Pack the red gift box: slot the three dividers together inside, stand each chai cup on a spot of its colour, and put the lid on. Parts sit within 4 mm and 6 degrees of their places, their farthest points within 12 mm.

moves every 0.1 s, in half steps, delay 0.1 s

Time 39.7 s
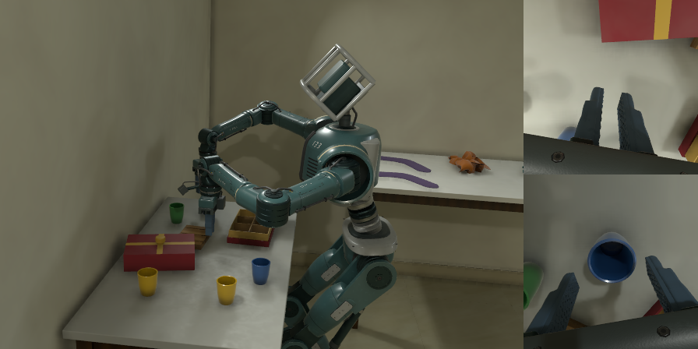C518 R457683752500600501580500559071e514612799 L469675637500600501515500599017e516630579

hold
hold
hold
hold
R502516500
R502532500
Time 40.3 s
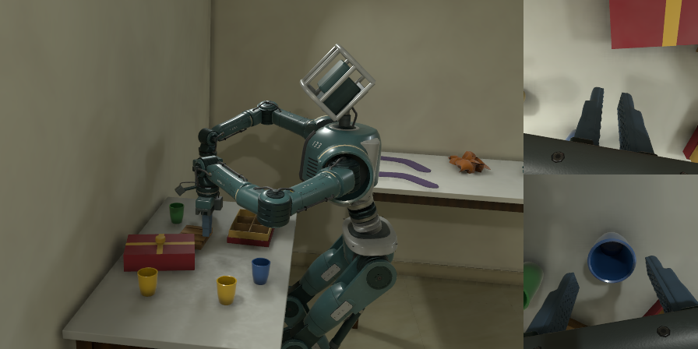C518 R457683752500600500580500559071e514612800 L468675635499600500515500599017e517630578

R502540500
R500538500
R502536500
R502530500
R500518500
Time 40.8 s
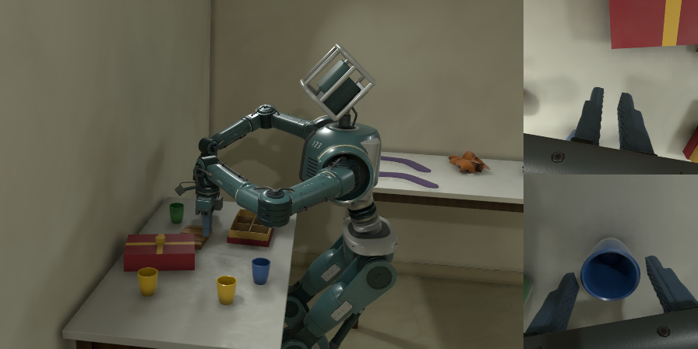C518 R458693752500600500580500559071e513616799 L468675635499600500515500599017e517630578

hold
R500500500
R500500500500500500479
hold
hold
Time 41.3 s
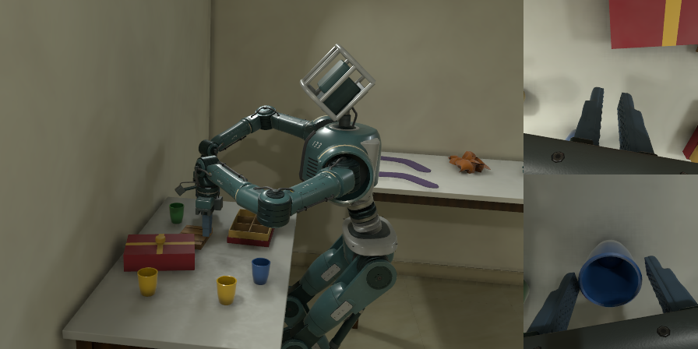C518 R458694752500600500580500559065e512617799 L468675635499600500515500599017e517630578

hold
hold
hold
R502500500500500500492
hold
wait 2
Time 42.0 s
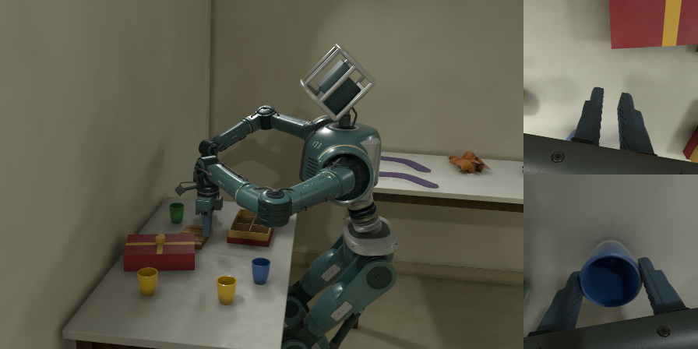C518 R458694752500600500580500559057e513617799 L468675635499600500515500599017e517630578

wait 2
R500478500
R500452500
R506430494
R518426489e512460506
R541442477
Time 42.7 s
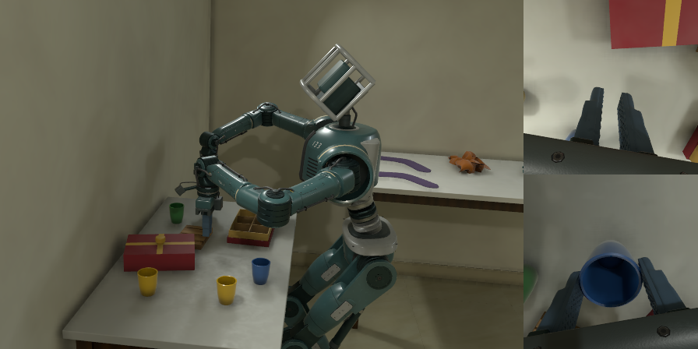C518 R459684751499600500580500559057e514614800 L468675635499600500515500599017e517630578

R563466462
R579488452498500498500
R586496447
R590500445
R590500445500500500500
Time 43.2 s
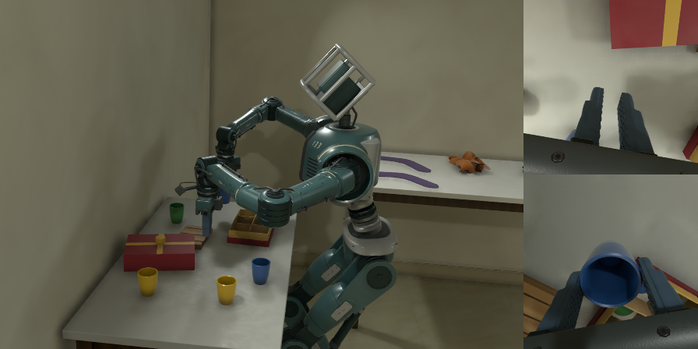C518 R478678741500600500580500559057e518608803 L468675635499600500515500599017e517629578

R584500449e494486488
R575500456
R557506466
R537514477
R518512487
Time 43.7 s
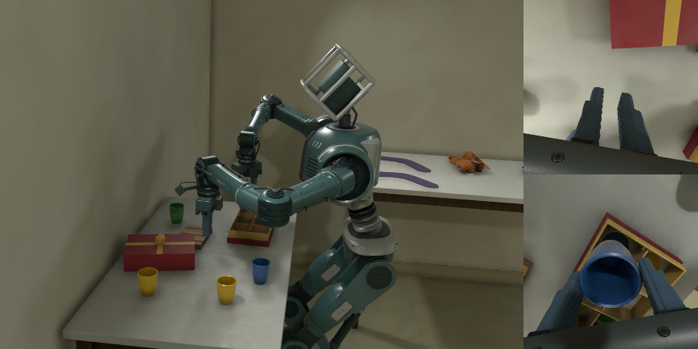C518 R497679730500600500581500559057e516606800 L468675635499600500515500599017e517629578

hold
hold
hold
R500520504
R502542504502498500500
R502556504
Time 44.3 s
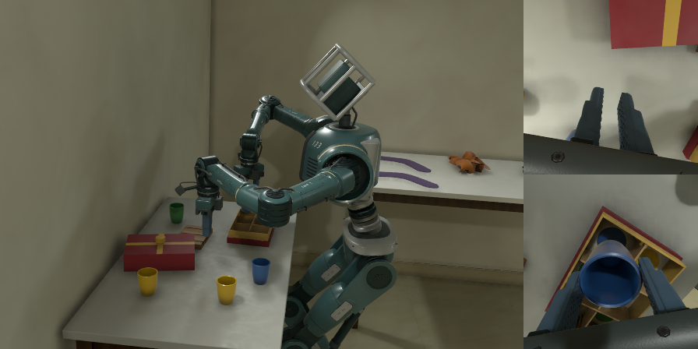C518 R498681729500600500580500559057e515607800 L468675635499600500515500599017e517629578

R500554500
R500542500
R500528500
Re498500498
R500504500
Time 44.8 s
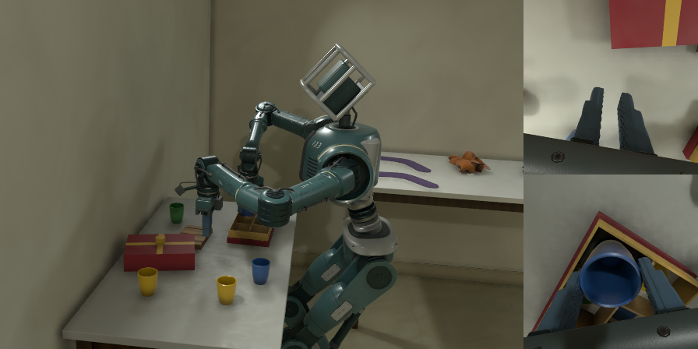C518 R498693729500600501580499560057e512613798 L468675635499600500515500599017e517629578

hold
hold
R500502500500500500514
hold
hold
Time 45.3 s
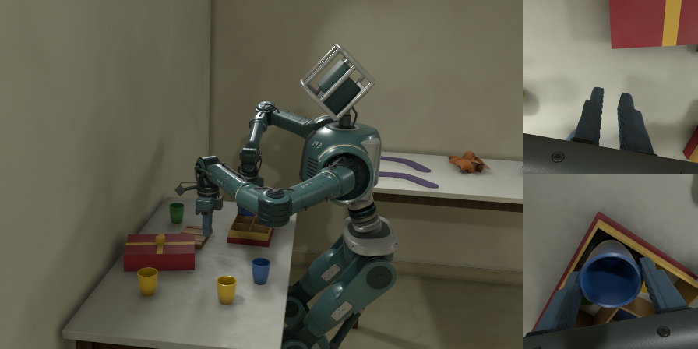C518 R498694729500600501580499560064e512613798 L468675635499600500515500599017e517629578

hold
hold
hold
R500478502
R502456508
R511450530
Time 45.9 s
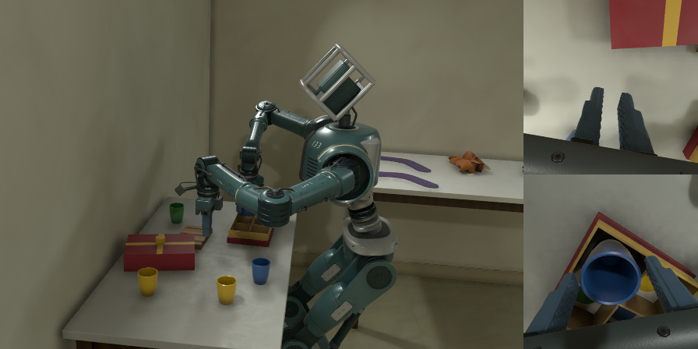C518 R498691730500600501580499560071e513612798 L468675635499600500515500599017e517629578

R522462553
R530478577498500500500
R535490591
R537496599e614522575
R539498601e624528564
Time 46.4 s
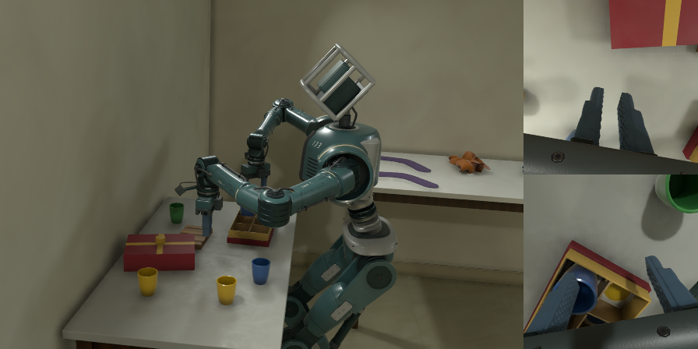C518 R505684747500600500580500560071e530611813 L468675635499600500515500599017e517629578

R539498601
R537500595500500498500
R530500577
R520500553
R509500528
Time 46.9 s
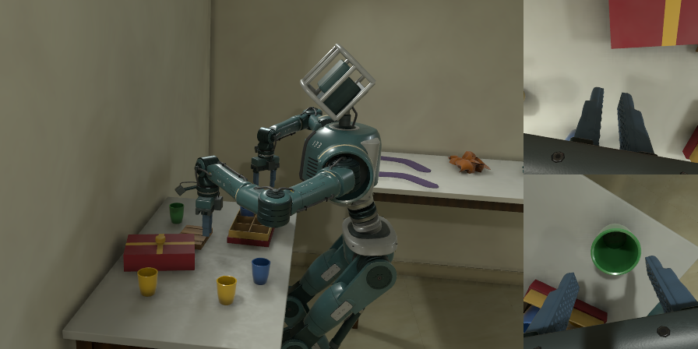C518 R514683770500600499580501560071e563622826 L468675635499600500515500599017e517629578

R502500510
hold
hold
R496514498
R494530498
R496538498
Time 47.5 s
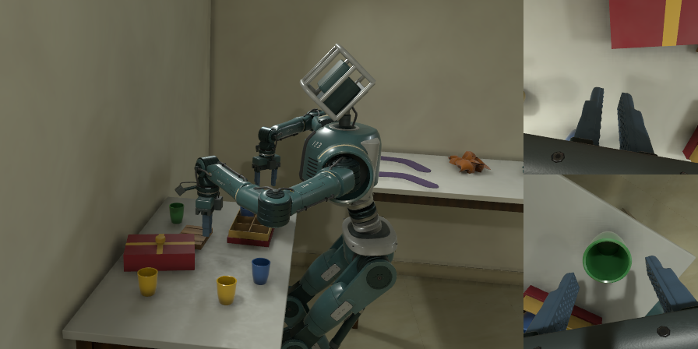C518 R514684772500600500580500560071e567623826 L468675635499600500515500599017e517629578

R498538498
R500534500
R500530500
R500518500
hold
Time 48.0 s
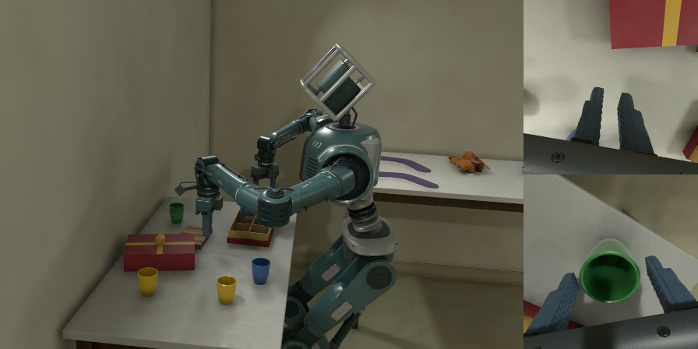C518 R514694772500600500580500560071e564623826 L468675635499600500515500599017e517629578

hold
R500498500500500500480
hold
hold
hold
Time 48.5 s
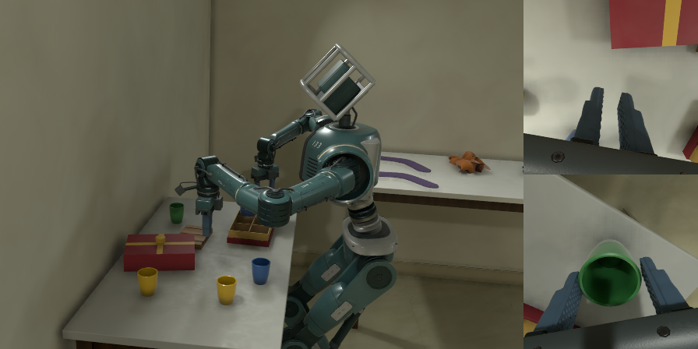C518 R514694772500600500580500560057e564623826 L468675635499600500515500599017e517629578

hold
hold
R500500500500500500493
R500500500500500500504
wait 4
R500478500
R500450500
R500424498
R498412494
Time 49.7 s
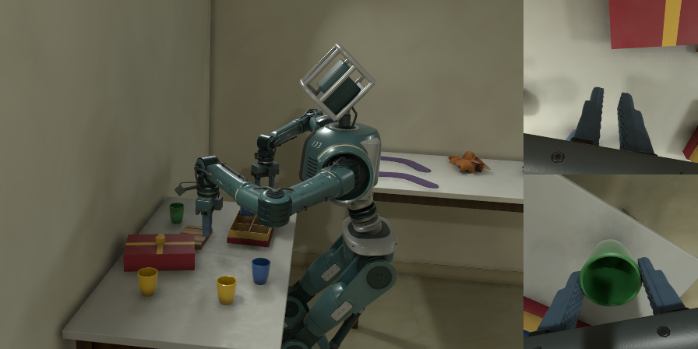C518 R514689772500600500580500560056e565623826 L468675635499600500515500599017e517629578

R497420472
R496438448
R496464422
R495486406
R495500396e383444454
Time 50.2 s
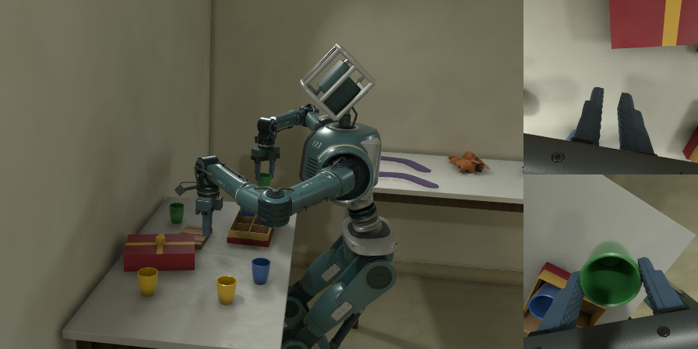C518 R513672765500600500580500560056e555617825 L468675635499600500515500599017e517629578

R495502390
R495500390
R495500390
R495500390
R493500390e409472397
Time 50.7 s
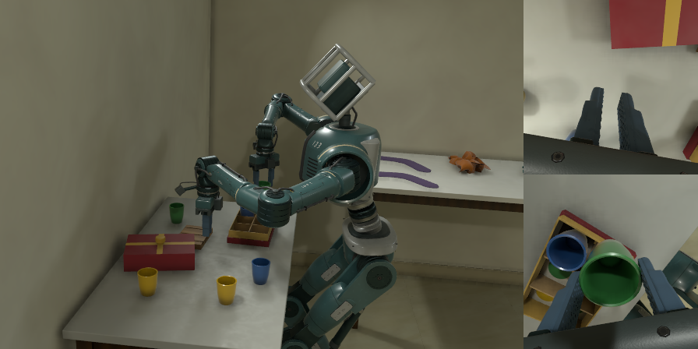C518 R512672735501600501580499560056e524604808 L468675635499600500515500599017e517629578

R493500388e421474390
R495500390498500502500e433482388
R495502394e445490392
R493502400e457496397
R495512416e469502413
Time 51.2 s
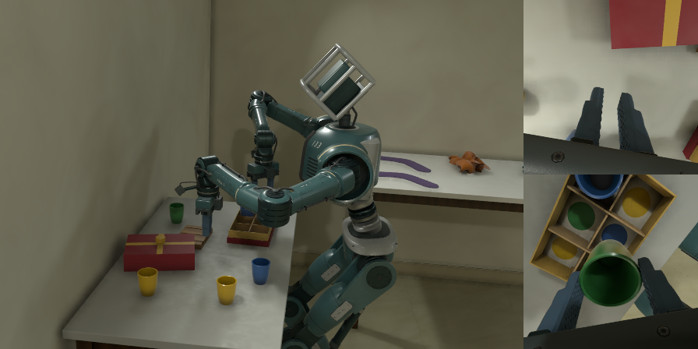C518 R511672706500600501580499560056e504599779 L468675635499600500515500599017e517629578

R496526440
R497538468
R498540488
R500526498
hold
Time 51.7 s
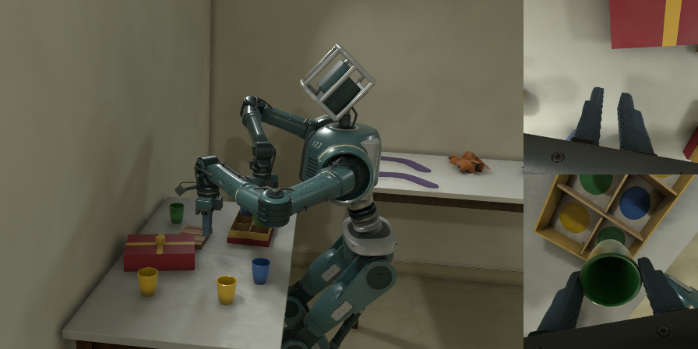C518 R510678693500600500580500560056e498602764 L468675635499600500515500599017e517629578

hold
R500500502
R500504502
R500520502
R502538502500500498500
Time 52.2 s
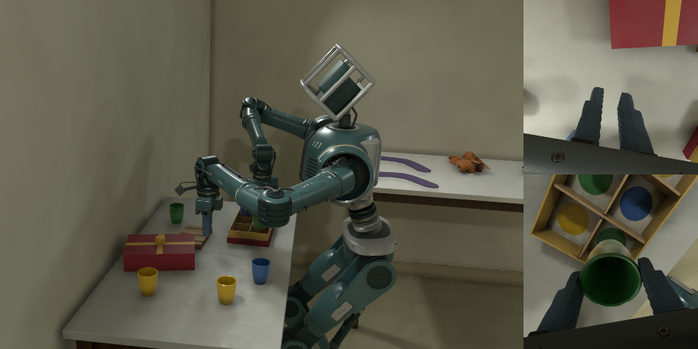C518 R510681693500600500580500560056e498603764 L468675635499600500515500599017e517629578

R502552502
R500554500
R500544500
R500528500
R500512500
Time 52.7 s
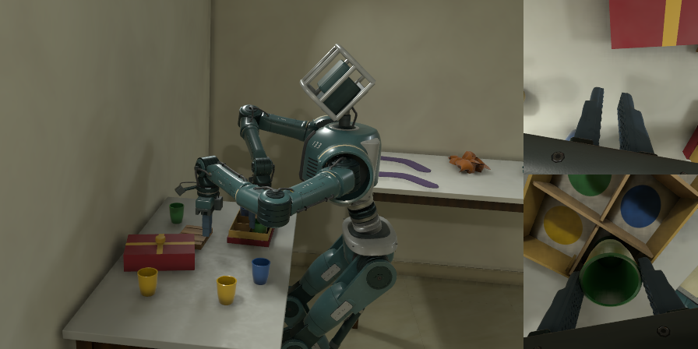C518 R511692693501600500580499560056e496610762 L468675635499600500515500599017e517629578

hold
hold
R500502502500500500515
hold
hold
hold
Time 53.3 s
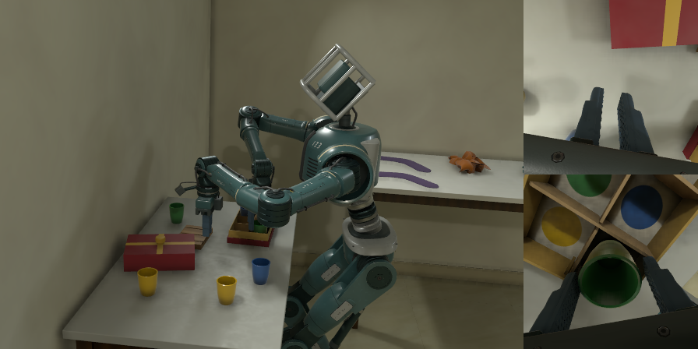C518 R511694693501600500580499560070e496611762 L468675635499600500515500599017e517630578

hold
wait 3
R496476500
R488454504
R466452515
R441466528
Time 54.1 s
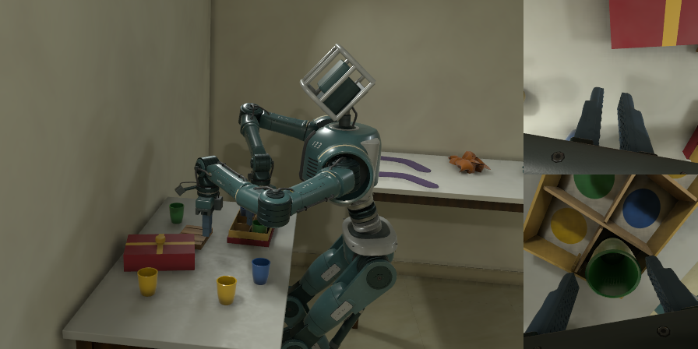C518 R509688694501600500580500560071e497609763 L468675635499600500515500599017e517629578

R417482539e513492546
R403494545
R397498549
R397500549
R395498547
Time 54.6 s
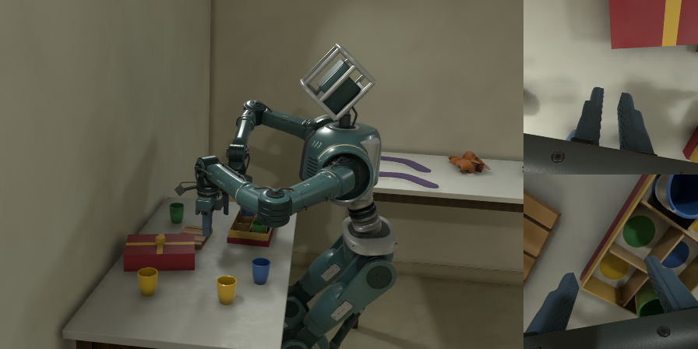C518 R485684704501600499580499560071e500608775 L468675635499600500515500599017e517629578

R395500547502500502500
R397498549
R397498549
R397498547
R397500547
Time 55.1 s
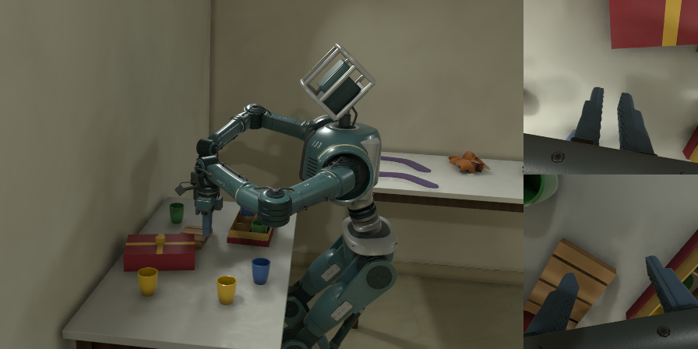C518 R461684716501600500580499560071e500612777 L468675635499600500515500599017e517629578

R399500547
R401498543
R421498534
R445498524
R470500511
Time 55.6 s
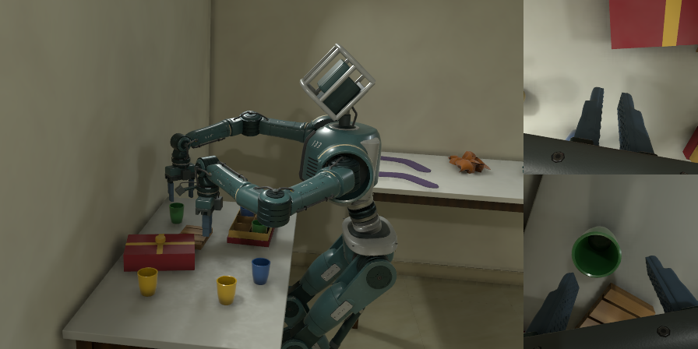C518 R434683728501600499580500560071e497617769 L468675635499600500515500599017e517629578

R488500502
hold
hold
hold
hold
R498514494
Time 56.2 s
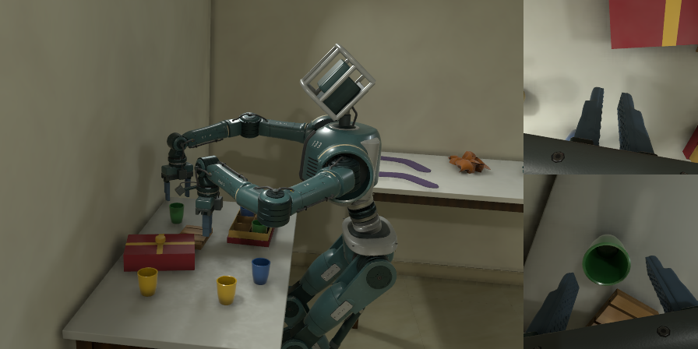C518 R432683729500600500580500560071e496618766 L468675635499600500515500599017e517629578

R496528490
R498538492
R500540496
R500536498
R500530500
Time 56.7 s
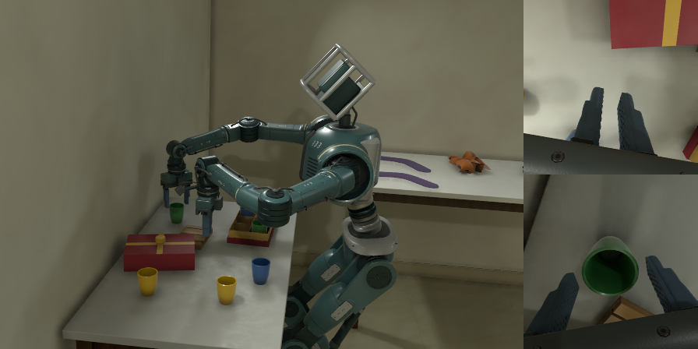C518 R431691727500600500580500560071e495622764 L468675635499600500515500599017e517629578

R500516500
R500506500
hold
R500500500500500500479
hold
hold
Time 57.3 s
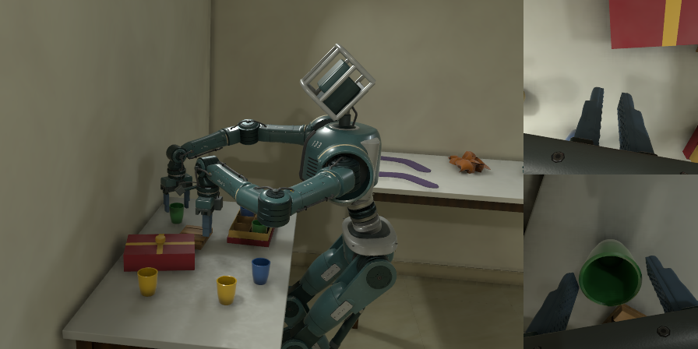C518 R431694727500600500580500560068e495624763 L468675635499600500515500599017e517629578

hold
hold
hold
R500476500500500500493
R500448500500500500504e500468504
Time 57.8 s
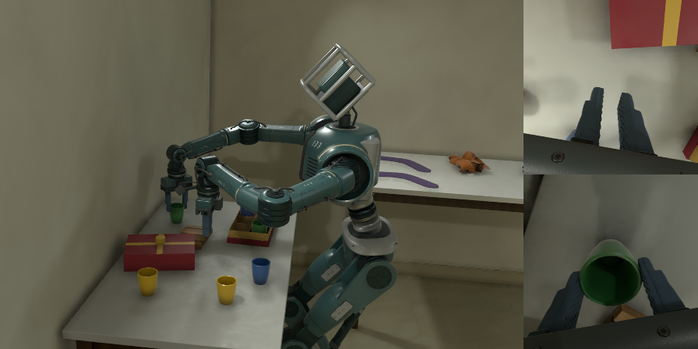C518 R431694727500600500580500560056e495624763 L468675635499600500515500599017e517629578

R500418500e502452506
R508406498e504448510
R530418493e513448530
R558440486
R583470481
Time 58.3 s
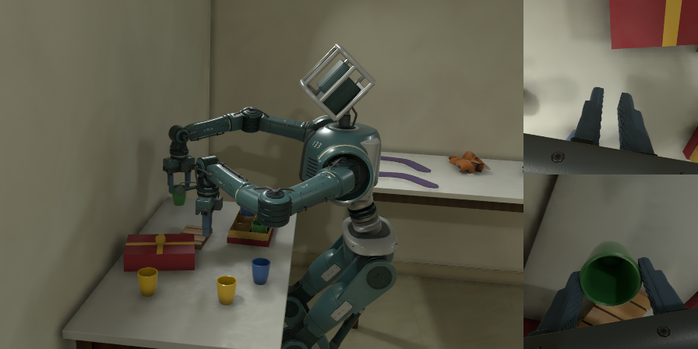C518 R435674726500600500580500560056e497613767 L468675635499600500515500599017e517630578

R599488475
R607500475
R609500473
R611500473
R611500473e519480527
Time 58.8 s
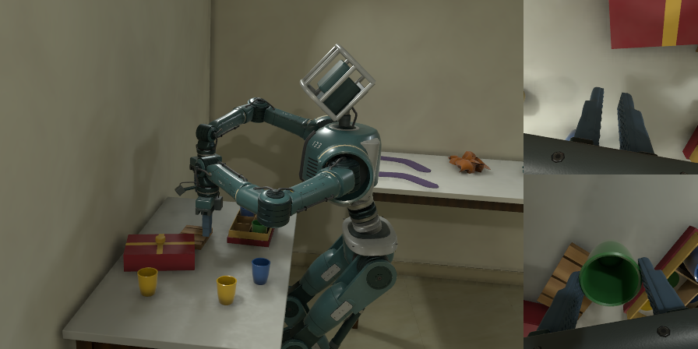C518 R462671720500600500580500560056e503606781 L468675635499600500515500599017e517630578

R611500473e515480518
R609500473e512480514
R601502475
R587506477
R560520484
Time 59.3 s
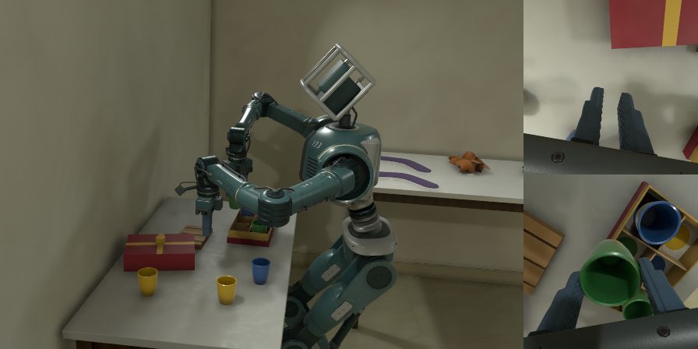C518 R490672714500600501580500560056e507601785 L468675635499600500515500599017e517629578

R534530491
R514524496 L498500500
hold
hold
hold
R500518500
